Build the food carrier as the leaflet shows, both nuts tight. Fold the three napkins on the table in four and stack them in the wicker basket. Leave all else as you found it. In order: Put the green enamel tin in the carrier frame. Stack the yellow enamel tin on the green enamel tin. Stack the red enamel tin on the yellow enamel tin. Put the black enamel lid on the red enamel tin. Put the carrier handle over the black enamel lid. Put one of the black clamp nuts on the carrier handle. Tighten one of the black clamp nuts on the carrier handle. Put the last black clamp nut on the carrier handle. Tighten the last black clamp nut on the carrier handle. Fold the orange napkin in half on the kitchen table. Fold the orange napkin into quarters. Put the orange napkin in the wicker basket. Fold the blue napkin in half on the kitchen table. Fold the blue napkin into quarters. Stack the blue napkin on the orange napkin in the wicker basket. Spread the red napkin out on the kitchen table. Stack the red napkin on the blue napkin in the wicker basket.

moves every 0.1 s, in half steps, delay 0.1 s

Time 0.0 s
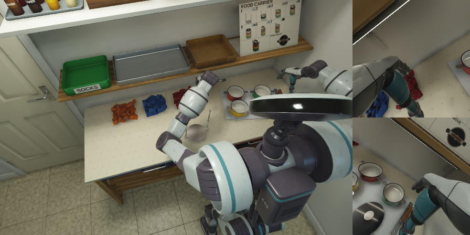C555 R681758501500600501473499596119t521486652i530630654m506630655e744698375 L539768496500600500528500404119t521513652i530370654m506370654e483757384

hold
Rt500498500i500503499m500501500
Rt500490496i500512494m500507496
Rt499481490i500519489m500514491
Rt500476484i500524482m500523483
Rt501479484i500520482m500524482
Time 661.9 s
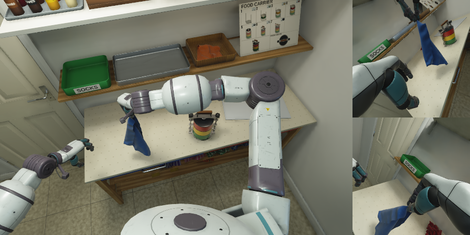C555 R437701397491599511436486575000t518547655i527559653m506560653e575641375 L378739360506599516468517407062t521483653i529401655m506401655e336679218

hold
hold
L505504509500500494500
L514510521497498486500
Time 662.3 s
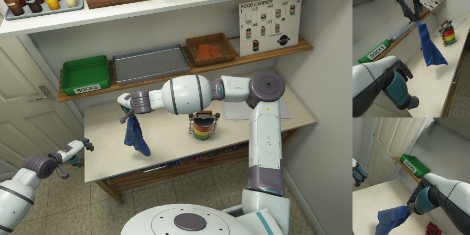C555 R437701397491599511436486575000t518547655i527559653m506560653e575641375 L378739360506599516468517407062t521483653i529401655m506401655e336679218

L523518534494496479500e496500542
L532522542494496472500
L532524548493496469500
L533526545493496469500
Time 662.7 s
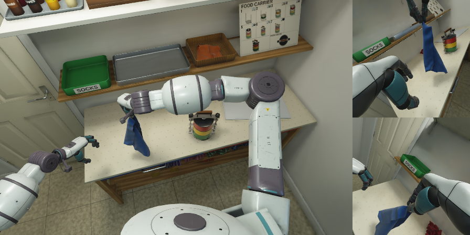C555 R437701397491599511436486575000t518547655i527559653m506560653e575641375 L383742366520597514472519406062t521483653i529401655m506401655e336679226

L533524545495496468500
L535526543495496468500
L535526545493496469500
L533526545493496469500
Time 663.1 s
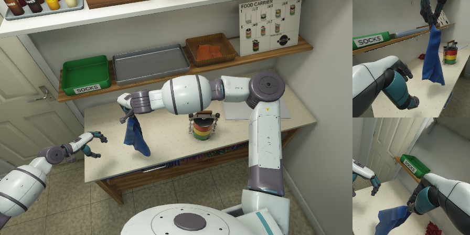C555 R437701397491599511436486575000t518547655i527559653m506560653e575641375 L392748377544589509480520404062t521483653i529401655m506401655e336683238

L533526545493496469500
L535528545494494470500
L535526545495494470500
L535526543495496470500
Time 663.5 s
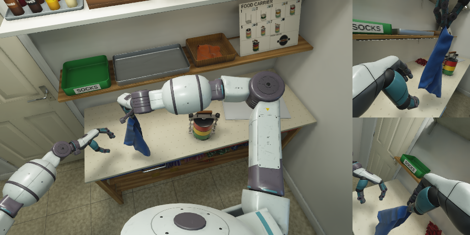C555 R437701398491599511436486575000t518547655i527559653m506560653e575641375 L399752386561579507486519403062t521483653i529401655m506401655e337690250

L527522535495496474500
L520516527496496482500
L511508513498498490500
hold
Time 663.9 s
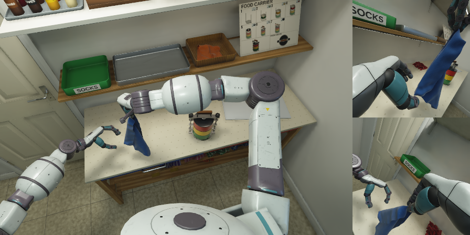C555 R437701398491599511436486575000t518547655i527559653m506560653e575641375 L405756394575566506492517402062t521483653i529401655m506401655e340699258

hold
hold
hold
hold
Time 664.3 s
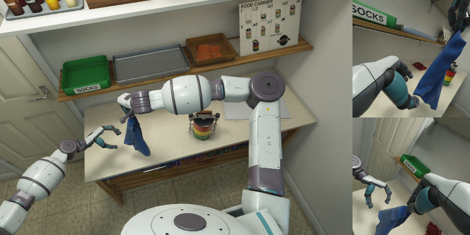C555 R437701397491599511435486575000t518547655i527559653m506560653e575641375 L406756394575566506493517402062t521483653i529401655m506401655e340700258

hold
hold
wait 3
L507506502
L516514503
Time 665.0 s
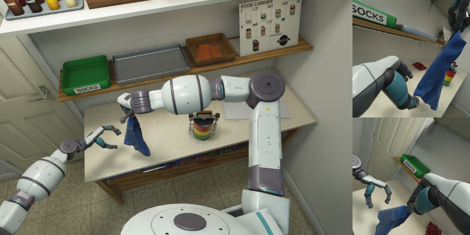C555 R437701397491599511436486575000t518547655i527559653m506560653e575641375 L406756394575566506493517402062t521483653i529401655m506401655e340700258

L529522502
L536528504
L539532503
L537530504
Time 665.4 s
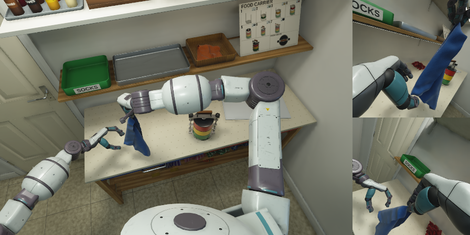C555 R437701397491599511436486575000t518547655i527559653m506560653e575641375 L411760394575566506492517402062t521483653i529401655m506401655e341702260

L529524502
L520518503
L513510502
hold
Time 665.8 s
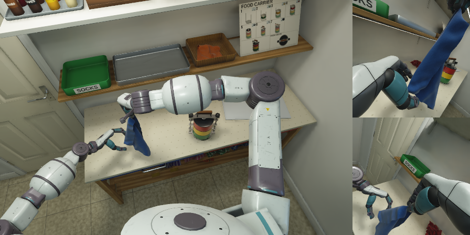C555 R437701397491599511436486575000t518547655i527559653m506560653e575641375 L417766395575566506493517402062t521483653i529401655m506401655e343705263

hold
hold
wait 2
L500496500t501497500i500502500m500502500
L500494500t501494500i500505500m500505500
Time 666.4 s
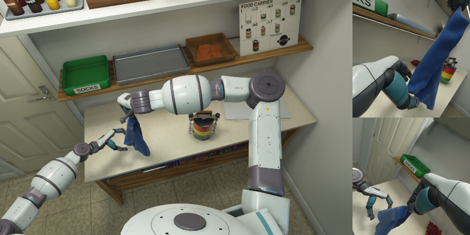C555 R437701397491599511436486575000t518547655i527559653m506560653e575641375 L418766395575566506493517402062t521483653i529401655m506401655e343706263

Lm500505500
Lt500495500i500505500m500505500
Lt500496500i500505500m500505500
Li500506500m500505500
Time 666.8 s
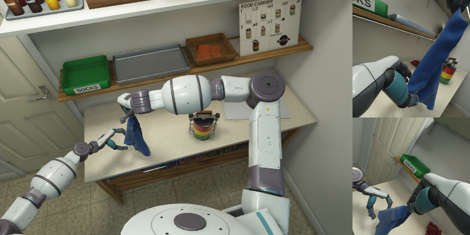C555 R437701397491599511436486575000t518547655i527559653m506560653e575641375 L418765395575566506493517402050t522477653i529406655m506407655e343705263

Lt500497500i500505500m500505500
Lt500496500i500506500m500505500
Li500506500m500505500
Lt500496500i500506500m500505500
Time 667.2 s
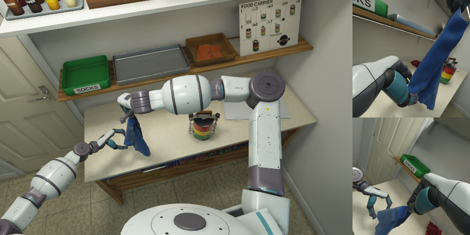C555 R437701397491599511436486575000t518547655i527559653m506560653e575641375 L418765395575566506493517402040t522474653i529413655m506413655e343705263

Lt500496500i500506500m500505500
Lt499496500i500506500m500505500
Lt499496500i500506500m500505500
Lt500495500i500506500m500505500
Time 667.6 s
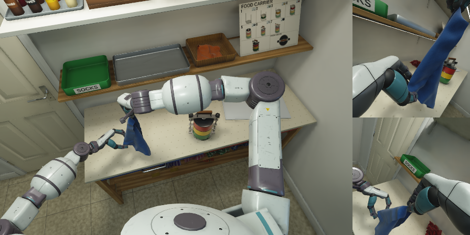C555 R437701397491599511436486575000t518547655i527559653m506560653e575641375 L418765395575566506493517402030t522470653i529420655m506418655e343705263

Lt500495500i500506500m500505500
Lt500495500i501506500m500505500
Lt500495500i501506500m500505500
Lt500495500i500506500m500505500
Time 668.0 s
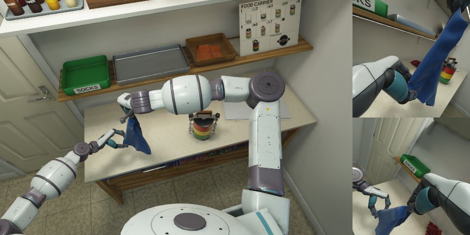C555 R437701397491599511436486575000t518547655i527559653m506560653e575641375 L418765395575566506493517402017t521464653i530428655m506425655e343705263

Lt500495500i500506500m500505500
Lt500495500i500507500m500505500
Lt500495500i500507499m500506500
Lt500495500i500506499m500506500
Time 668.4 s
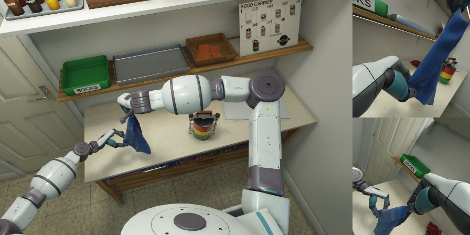C555 R437701397491599511436486575000t518547655i527559653m506560653e575641375 L418765395575566506493517402006t522459653i530434655m506431655e343705263

Lt500495500m500506500
Lt500493499m500506499
Lt500495499m500504499
Lt501488497i499509497m500504498
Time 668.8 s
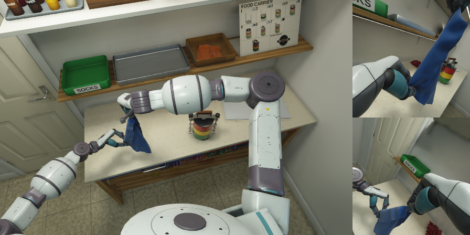C555 R437701397491599511436486575000t518547655i527559653m506560653e575641375 L418765395575566506493517402000t522456654i530436655m506437655e343705263

Lt502479493i499516494m501507496
Lt503471489i498521491m501509495
hold
hold
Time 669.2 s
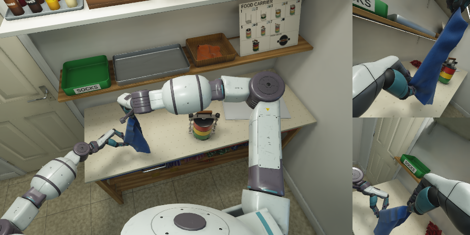C555 R437701397491599511436486575000t518547655i527559653m506560653e575641375 L418765395575566506493517402000t522455654i532437655m506440653e343705263

hold
hold
hold
hold
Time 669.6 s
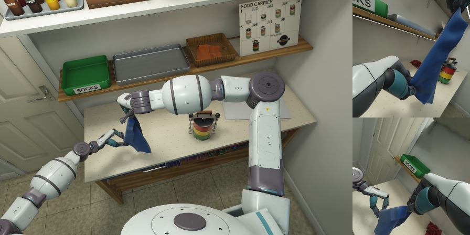C555 R437701397491599511436486575000t518547655i527559653m506560653e575641375 L418765395575566506493517402000t522455654i532437655m506441653e343705263

hold
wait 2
R502502499 L492496495499500504500
R506506500498500501500 L480490486502498510500
R510512498 L467484478501498515500e486454478
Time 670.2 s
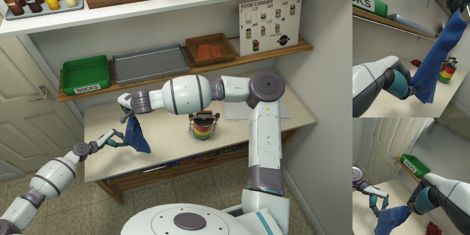C555 R438701397491599511436486575000t518547655i527559653m506560653e575641375 L417765395574567506492517402000t522455654i532437655m506441653e342705263

R513518495497500499500 L459482470500498519500
R514520493 L457476469499498522500
R516524490 L457480464499500522500
R513524489499500498500 L460474466500500523500
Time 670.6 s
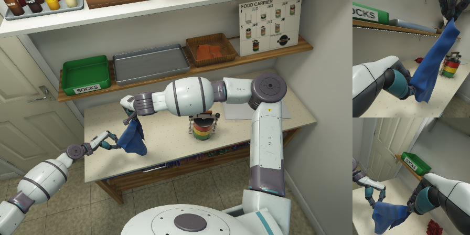C555 R440705396492599509435487575000t518547655i527559653m506560653e578643375 L408761388564577508492516402000t522455654i532437655m506441653e339694256

R512524487 L462472465501500525500
R512526481 L466470463501500525500
R515528476e513506500 L467472461498500524500
R514530469497500499500 L469470460499498526500
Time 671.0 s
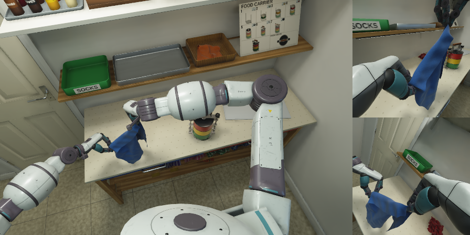C555 R443711393492599509435488575000t518547655i527559653m506560653e580645375 L400756380549587508490515402000t522455654i532437655m506441653e337685248

R514528467 L471470460501498525500
R513532466 L476470456501500525500
R512532464499500498500 L477468455499500526500
R510532462499500496500 L482468456499500526500
